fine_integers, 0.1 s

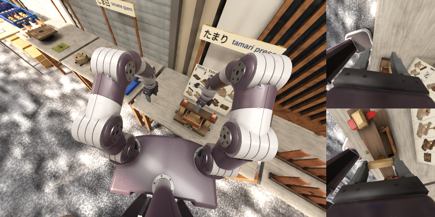R 396 -192 241, -1 -1 -100, 77 -63 0, 69. L 421 139 259, 0 0 -100, 90 -43 0, 58. Base. Camera 7 8 872, 48 6 -88, 13 -99 0
39587,-19152,24120,28377,13413,-117,6949,42080,13909,25917,-26589,-16702,-65,5755,0,0,0

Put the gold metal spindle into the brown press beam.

39520,-19083,24038,30660,6767,-133,5934,42088,13894,25914,-26584,-16698,-66,5755,-1,1,0
